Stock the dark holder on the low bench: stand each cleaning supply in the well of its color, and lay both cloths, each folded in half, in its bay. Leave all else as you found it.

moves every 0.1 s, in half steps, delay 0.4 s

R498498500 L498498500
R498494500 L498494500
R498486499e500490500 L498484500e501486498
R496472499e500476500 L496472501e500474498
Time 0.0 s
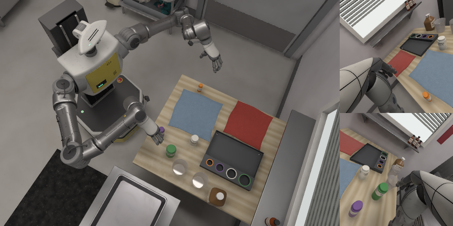C568 R491831353500600500572500431104t509490633i525612635m507613635r489613631e408789313 L570826457500600500428500569104t509510633i525388635m506387635r489387631e532828543

R496460501e502464500 L496458501e500462498
R498450500e502456500 L496450501e501452498
R498442500e500450502 L498442499e503446497
R498448500e500454502 L498446499e503450497
R498458500e502462500 L498456500e501460498
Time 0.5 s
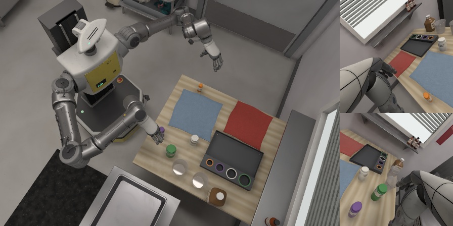C568 R491826353500600500572500431104t509490633i525612635m507613635r489613631e408786313 L570822457500600500428500569104t509510633i525388635m506387635r489387631e532825543

R498458500e502462500 L498458500e500460500
R496460501e500462500 L498458500e500460500
R496462499e500464500 L496460501e500464500
R498462499e502464500 L496460501e500464498
R498454500e502460500 L498454500e501456498
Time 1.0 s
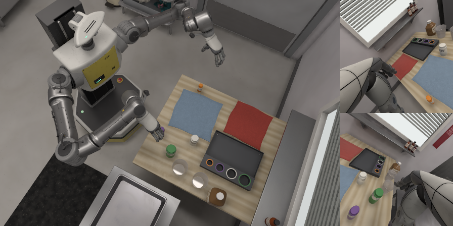C568 R492813353500600500572500431104t509490633i525612635m507613635r489613631e408774313 L570809457500600500428500569104t509510633i525388635m506387635r489387631e533812543

R496456501e502460500 L498456500e501456498
R496456501e502458500 L496454501e501456498
R498456500e502458500 L496454499e501456498
R498458500e502460500 L498458499e500458500
R498470499e501468498 L498470500e498468500
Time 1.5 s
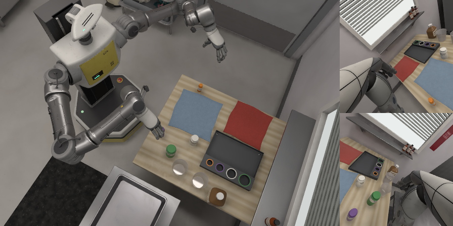C568 R491802353500600500572500431104t509490633i525612635m507613635r489613631e408763313 L570798457500600500428500569104t509510633i525388635m506387635r489387631e533801543

R498484499 L496484501
hold
hold
hold
hold
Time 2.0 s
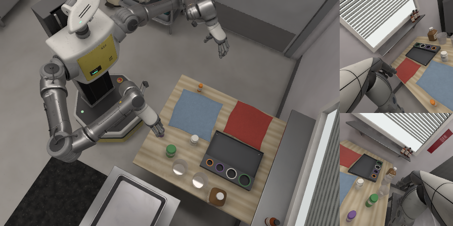C568 R491793353500600500572500431104t509490633i525612635m507613635r489613631e408752313 L570788457500600500428500569104t509510633i525388635m506387635r489387631e532791543

R496498501
R497500503502500500500
R496504509508500498500
R495508522516500498500e495512495
R492514537528500497500e493514496
R490518552542502496500e488524493
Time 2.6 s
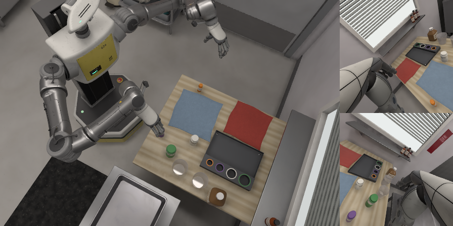C568 R491793353500600500572500431104t509490633i525612635m507613635r489613631e408751313 L570788457500600500428500569104t509510633i525388635m506387635r489387631e532790543

R487518567554506495500e483538488
R486510579567510496500e480546486
R484498590580514500500e476552485
R483478592593520501500e468558485
R483454586604528506500e461564484 Le501502498
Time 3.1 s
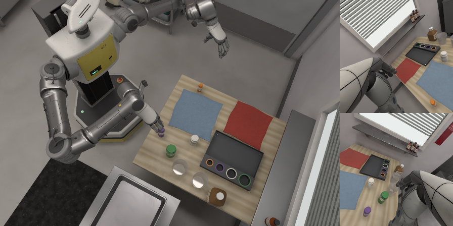C568 R491796362502598520572513432104t509490633i525612635m507613635r489613631e406754311 L570789457500600500428500569104t509510633i525388635m506387635r489387631e532790543

R488428573614536512500e457566485
R499406548623542518500e455572490
R510390508631548524500e447578492
R522382462637554533500e441578495
R531390413644558542500e436578499
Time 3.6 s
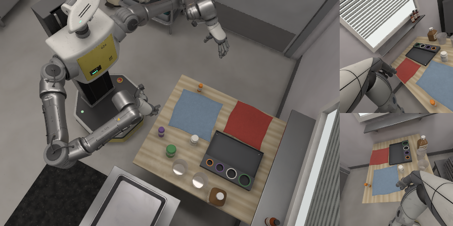C568 R488791387511558581561560449104t509490633i525612635m506613635r489613631e399767308 L570789457500600500428500569104t509510633i525388635m506387635r489387631e532790543

R539410363649560547500e435576503
R541446318654562550500e434574507
R535490284657564553500e435566511
R518538272657564553500
R496580277652564550500
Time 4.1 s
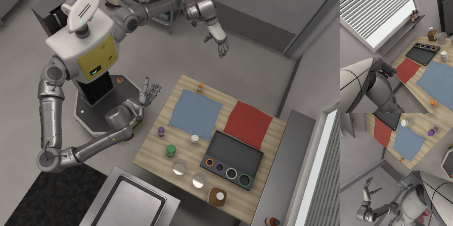C568 R494759385553459574531591528104t509490633i525612635m506613635r489613631e385784306 L570788457500600500428500569104t509510633i525388635m506387635r489387631e532791543

R471616293647564547500e438544517
R450640323640562543500e443538518
R430656360631562541500e446532517
R415662395620562539500e450524516 L498498500
R405658428608562538500e454518515
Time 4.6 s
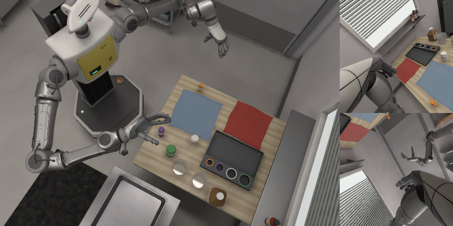C568 R503761325588472461542509590104t509490633i525612635m506613635r489613631e367797308 L570788457500600500428500569104t509510633i525388635m506387635r489387631e532791543

R399646456597560537500e460512514
R399632481584554534500e464508513
R403614498571550532500e468506512
R412592511561544531500e476506510
R424572518550538527500e481502507
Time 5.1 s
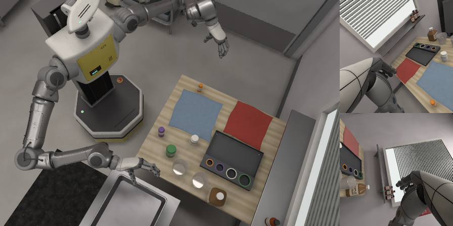C568 R483805289549567444587457525104t509490633i525612635m506613635r489613631e351804313 L570788457500600500428500569104t509510633i525388635m506387635r489387631e532791543

R436554517539530524500e485502506
R452538515527522518500
R468524512517514512500
R483510506
R494500501502502501500
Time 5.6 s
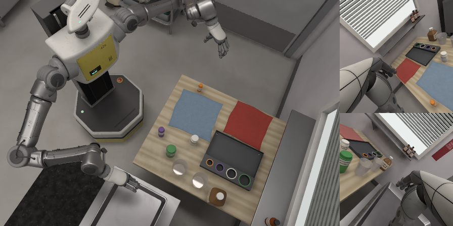C568 R457835290510599486592486464104t509490633i525612635m506613635r489613631e342805316 L570788457500600500428500569104t509510633i525388635m506387635r489387631e532791543

R499498502
hold
hold
hold
hold
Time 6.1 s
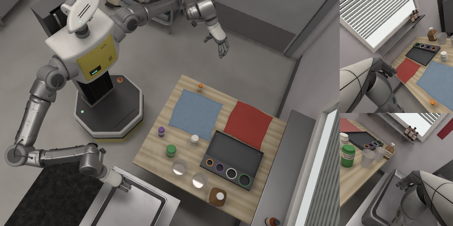C568 R450841293500600500588500453104t509490633i525612635m506613635r489613631e340805317 L570788457500600500428500569104t509510633i525388635m506387635r489387631e532791543

R496498501
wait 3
B500501499
B498504496
B496509491
B495514486
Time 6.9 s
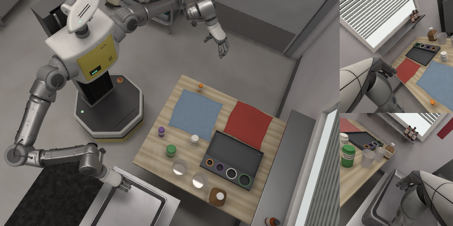C568 R449841293500600500588500453104t509490633i525612635m506613635r489613631e340805317 L570788457500600500428500569104t509510633i525388635m506387635r489387631e532790543

B493519482
B491524477
B489529472
B488533468
B487537464
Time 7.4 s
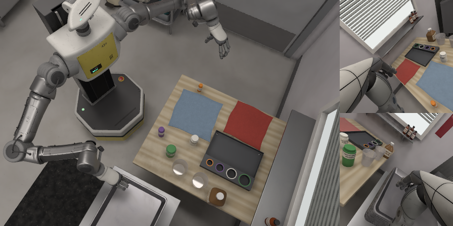C568 R446841296500600500587500450104t509490633i525612635m506613635r489613631e338805322 L572788456500600500430500571104t509510633i525388635m506387635r489387631e536791543

B486541460
B484546456
B483550453
B482553449
B481556446
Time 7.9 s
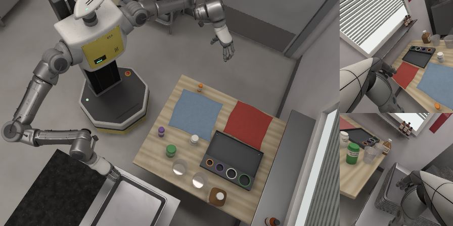C568 R434841308500600500580500440104t509490633i525612635m506613635r489613631e331805345 L578788452500600500439500579104t509510633i525388635m506387635r489387631e552790543

B480559443
B479562441
B478564438
B478566436
B478568434
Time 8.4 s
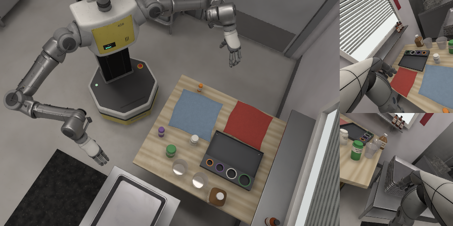C568 R419841331500600500567500426104t509490633i525612635m506613635r489613631e324805385 L588788445500600500455500589104t509510633i525388635m506387635r489387631e578790540

B477570433
B477571433
B477571432
B477571431
B477571431
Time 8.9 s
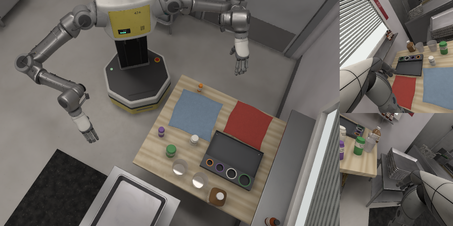C568 R407841363500600500548500412104t509490633i525612635m506613635r489613631e327805437 L597788434500600500477500597104t509510633i525388635m506387635r489387631e610790528

B477571432
B477571433
B477570433
B477568434
B478566437
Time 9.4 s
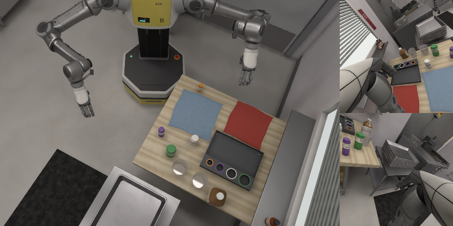C568 R402841399500600500524500403104t509490633i525612635m506613635r489613631e343805491 L604788419500600500503500600104t509510633i525388635m506387635r489387631e640790507

B479564439
R500498500 B480561441
B480558443
B481555447
B482553450
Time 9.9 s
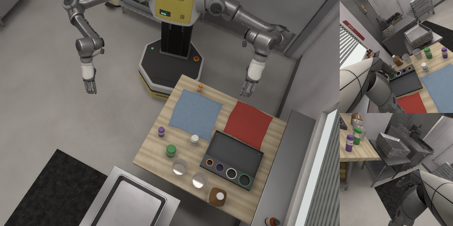C568 R406841434500600500500500400104t509490633i525612635m506613635r489613631e372805538 L608788404500600500527500596104t509510633i525388635m506387635r489387631e664790481

B483549453
B484545456
B486541460
B487537465
B488532469
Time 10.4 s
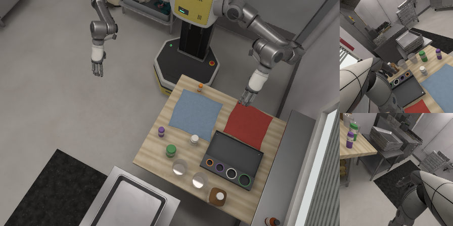C568 R416841461500600500479500402104t509490633i525612635m506613635r489613631e405805570 L607788391500600500546500589104t509510633i525388635m506387635r489387631e678790454

B490527473
B492523477
B493519482
B495513487
B497508492
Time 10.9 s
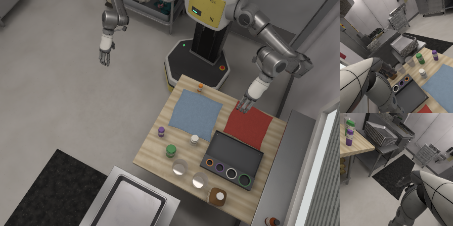C568 R426841478500600500466500406104t509490633i525612635m506613635r489613631e431805589 L606789383500600500558500582104t509510633i525388635m506387635r489387631e685790434

hold
hold
hold
hold
hold
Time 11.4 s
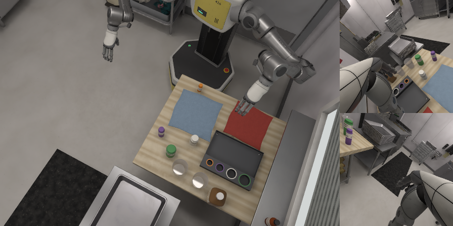C568 R430841484500600500461500408104t509490633i525612635m506613635r489613631e443805596 L604788380500600500562500578104t509510633i525388635m506387635r489387631e686790426

L476514510498510500500t500499500i500501500m500501500r500501500
L447534519497522503500t501495501i500505501m500505500r500505500
L427548523497530505500t501492501i500508501m500508500r500508500
L420556525495532505500t502490500i500510500m500510500r500510500
L414562529495534505500t502490500i500510500m500511500r500511500
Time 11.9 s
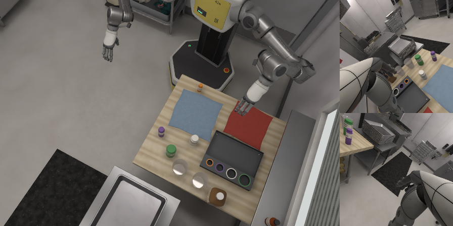C568 R430841484500600500461500408104t509490633i525612635m506613635r489613631e443805596 L604789380500600500563500578104t509510633i525388635m506387635r489387631e686790426

L414564529496536507500t502491500i500510500m500511500r500511500e454560486
L419566532496536509500t502490500i500510500m500511500r500511500e453566493
L424570536498536509500t502490500i500510500m500511500r500511500e456564498
L432570543497538507500t500499500i500498500m500501500r500505500
L442570549496538509500t500490500i500504500m500503500r500505500
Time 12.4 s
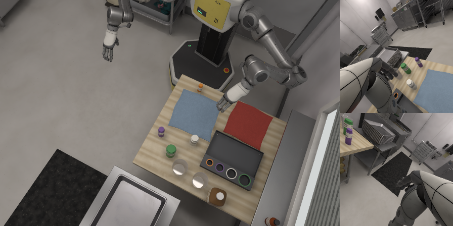C568 R430841484500600500461500408104t509490633i525612635m506613635r489613631e443805596 L583803386497600497582504557080t511497634i525401636m506400635r489400631e679799422

L454570556498538509500t500499500i500501500r500501500
L466572564500538508500t501496500i500503500m500505500r500503500
L480572571500538508500i500503500
L491572576500538508500t500491499i500505499
L503570582500538508500t501479497i499512499m500505499e519544545
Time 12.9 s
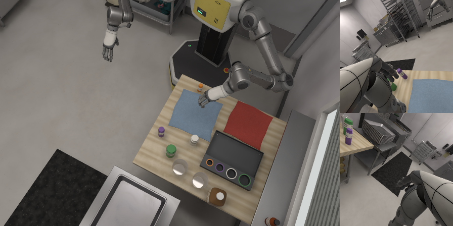C568 R430841484500600500461500408104t509490633i525612635m506613635r489613631e443805596 L564823397490599497596511526060t513486634i525409636m506410635r489412631e669815422

L512568586502536508500t500501500i500501500m500501500e524540548
L518566586501534506500e528530547
L520566586501534506500t498512501
L520568584503534505500m500499500
L519568580503532505500
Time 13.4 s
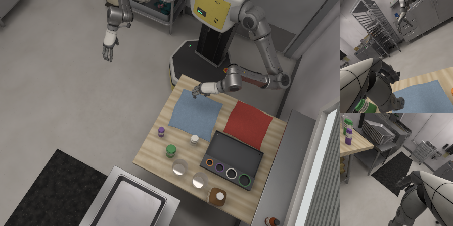C568 R430841484500600500461500408104t509490633i525612635m506613635r489613631e443805596 L561842417483598501598517491039t515473633i524419635m506416635r489414631e672827432

L515560564503526503500
L513550548503518503500
L508528525500510502500
L504508509500504500500
hold
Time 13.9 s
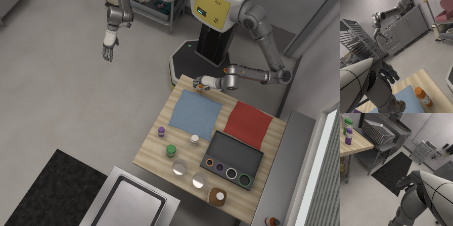C568 R430841484500600500461500408104t509490633i525612635m506613635r489613631e443805596 L565861439479597509590523462053t513484634i525415636m506415635r489414631e679834444

hold
hold
hold
hold
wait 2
L498514511t501496500i500504500m500503500r500503500
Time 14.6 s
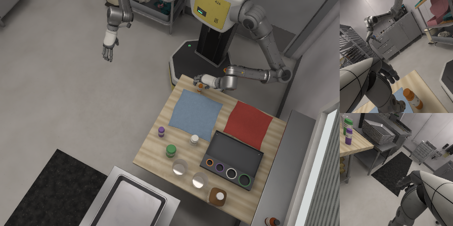C568 R430841484500600500461500408104t509490633i525612635m506613635r489613631e443805596 L566866444479597511587524456053t513484634i525415636m506415635r489414631e681835447

L496530517t501495500i500505500m500505500r500505500
L497542515t501495500i500505500r500505500e493526524
L500546508t500499500i500501500m501500500r500504500e494524526
L501544504t500493499i500505499m500502499
L500536500t500501500i500501500m500501500
L502522500t500499500i500502500m500501500
L502506501t500494499i500504499m500502500
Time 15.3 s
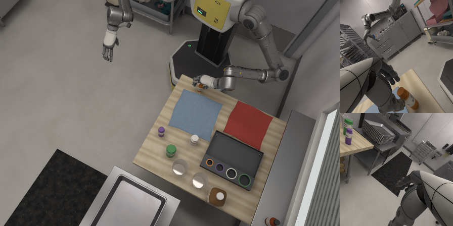C568 R430841484500600500461500408104t509490633i525612635m506613635r489613631e443805596 L566873447479597511587524456044t514479634i525419636m506419635r489419631e680839451

Lt500500501i500499500m500501500
Li500499500
hold
Lt500501500i500499500
Lt501497499i500501500m500501500r500502500
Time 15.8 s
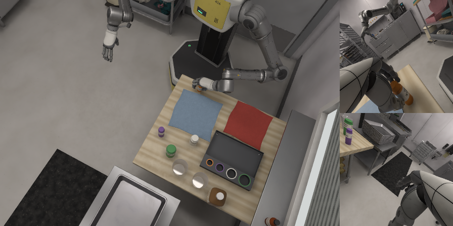C568 R430841484500600500461500408104t509490633i525612635m506613635r489613631e443805596 L566879447479597511587524456037t514475633i525424635m507420635r489420631e680841454

Lt501494499i500505500m500504500r500505500
Lt501495500r500505500
Li500505500m500504500r500505500
Lt500497500i500505500m500504500r500505500
Lt501497500m500504500r500505500
Lt501496500i500505500m500504500r500505500
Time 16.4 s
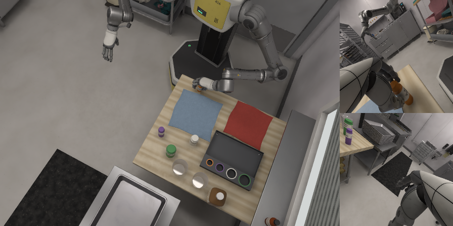C568 R430841484500600500461500408104t509490633i525612635m506613635r489613631e443805596 L566879447479597511587524456034t515474634i525424635m507423635r489423631e680841454

Lt500501500i500502500m500504500r500505500
Li500500499m500504500r500505500
Li500499500m500504500r500505500
Lm500504500r500505500
Lm500504500r500505500
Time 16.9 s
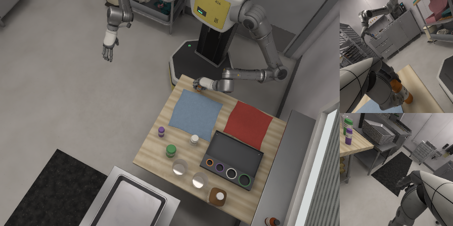C568 R430841484500600500461500408104t509490633i525612635m506613635r489613631e443805596 L566879447479597511587524456025t515471634i525430636m507429635r489431631e680841454

Lm500505500r500505500
Lm500505500r500505500
Lt500496500i500503500m500500499r500498500
Lt501490498i499505498m500500499
Lt501490498i499505498
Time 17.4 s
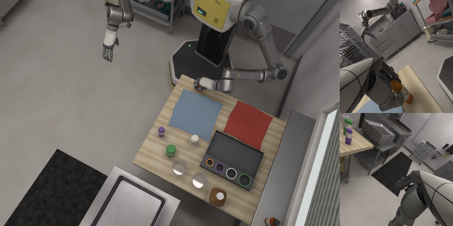C568 R430841484500600500461500408104t509490633i525612635m506613635r489613631e443805596 L566879447479597511587524456025t515473634i525429636m507435635r489439631e680841454

Lt500491498i499505498m500502499
Lt500491498i500506499m500503499
Lt500489498i500507499
Lt500489497
L501496498t500488497i499509498m500504499r500502500
